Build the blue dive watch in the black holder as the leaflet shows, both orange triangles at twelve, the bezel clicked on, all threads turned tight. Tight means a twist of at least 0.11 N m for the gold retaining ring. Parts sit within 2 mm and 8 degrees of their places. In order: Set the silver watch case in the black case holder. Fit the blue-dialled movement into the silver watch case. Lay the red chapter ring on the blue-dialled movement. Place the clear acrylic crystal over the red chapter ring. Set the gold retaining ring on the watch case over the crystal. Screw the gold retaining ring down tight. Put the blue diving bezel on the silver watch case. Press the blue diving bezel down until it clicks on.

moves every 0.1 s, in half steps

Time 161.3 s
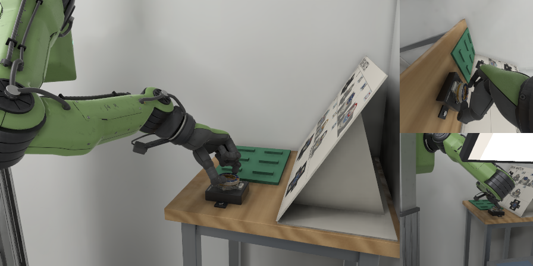C515 R516568422556575466553499585024t517520607i517573608m506544563r490543555e440519356

hold
R500502500
hold
Rt500505499i501494499m500501500
Rt500504499i501495499
Rt500501500i500498500m500499500
Rt500499500i500501500m500499500
Rt499498501i500502500
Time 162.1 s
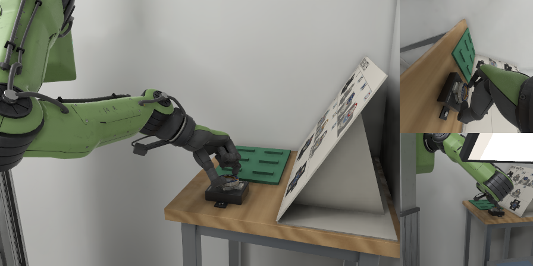C515 R516568423556575467553498585024t516520607i516573608m506544563r490543555e439520356

Rt499497501i500503500
Rt500499500
Ri500502500m500500501r500500501
Rt501500500m500499506r500499505
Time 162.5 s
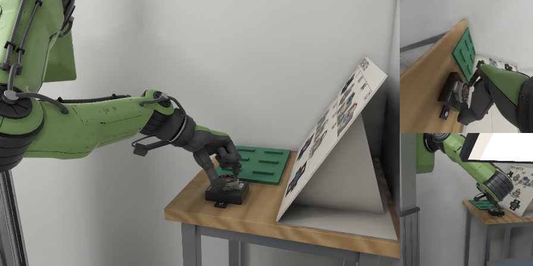C515 R516569422556575466553498585028t516518607i516577608m506544564r490543556e439520356

R500498500t500499500m500498507r500499506
R500486500m500499507r500499505
R499476502m500501505r500499505
R499482502m500501504r500499504
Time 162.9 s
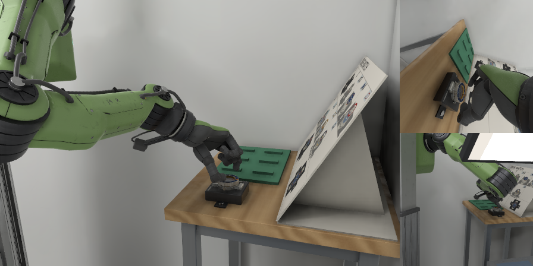C515 R516566423556575466553498585028t516517607i516577608m506543572r490541564e442516355

Rr500499503
hold
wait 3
Rt501505500i500496500
Rt501506499i501489500
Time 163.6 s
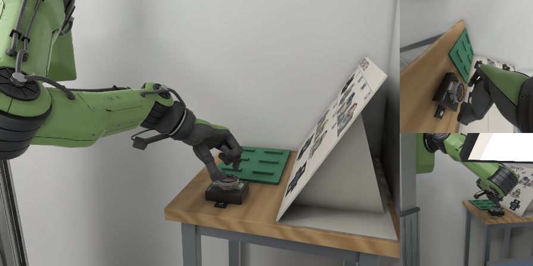C515 R516565423556575466553498585025t516519607i516574608m506543574r490540565e443515354

Ri500495500
Ri501495500
Rt500501500i500497500
Rt500501500
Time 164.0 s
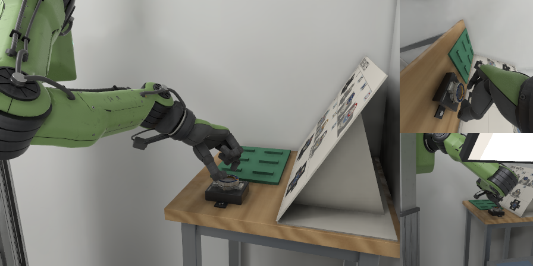C515 R516565423556575466553498585017t517523606i517567608m506543574r490540565e443515354

Rt500503500
Rt500504500
Rt500504499i501495498m500500499
Rt500502500i500500499m499500500
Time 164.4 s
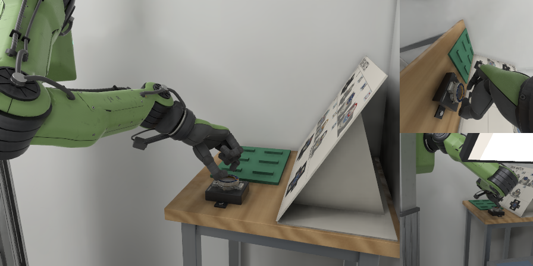C515 R516565423556575466553498585011t517527606i518564607m506543574r490540565e443515354

Ri500501500
R498506499m500500501
R497512501500500500500
R497514501
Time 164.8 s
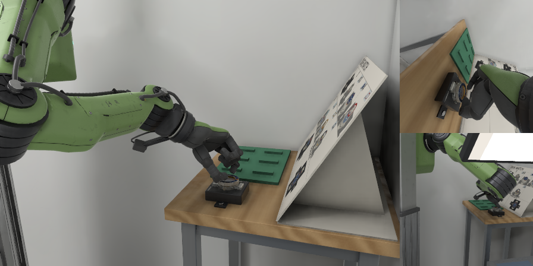C515 R516567423556576466553499585012t517527606i518566607m506543574r490540565e441517355

R497512501
R500510500
R500510500t501500500
R500512500
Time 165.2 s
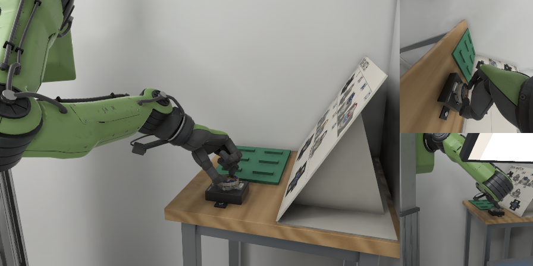C515 R516568423557575467553498585012t515528606i517566607m506543574r490540565e439520356

R501514498t502500501
R501516498t503500501
R501518498i500500501
Rt505500501
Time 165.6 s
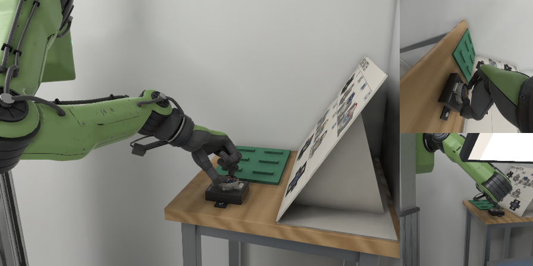C515 R516569423557575467553498585012t515528606i518566607m506543574r490540565e438521356

Ri500501502
hold
Rt506499502
hold
Rt507499502i500502503
hold
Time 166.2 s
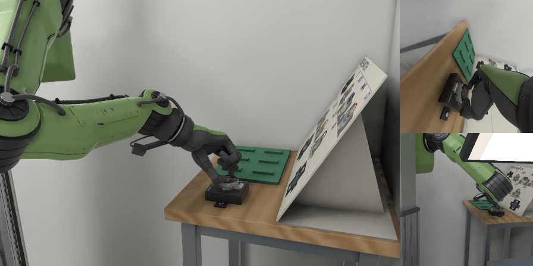C515 R516568423557576467552498585012t515528606i517565607m506543574r490540565e439520356

R502510497497502501500t508500502
R502502497t508500501
R504496498i499503502
R503490499t507499501
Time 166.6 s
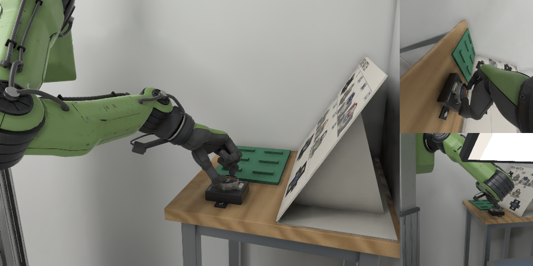C515 R516568423556575466553499585013t518528607i517567609m506543574r490540565e440519355

R503488499
R503486499i500499499
Rt496501499i500498498
Rt495501499
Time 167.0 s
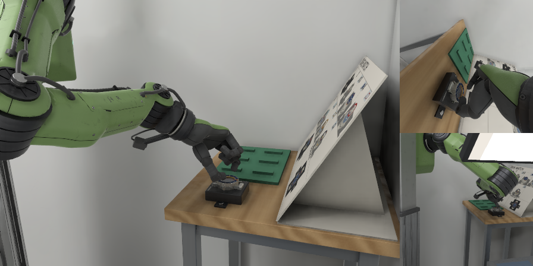C515 R516565423556575466553499585013t522527607i517567608m506543574r490540565e443515354

R500500500t495501499i500499499
hold
hold
R500494500t499495500i499504500
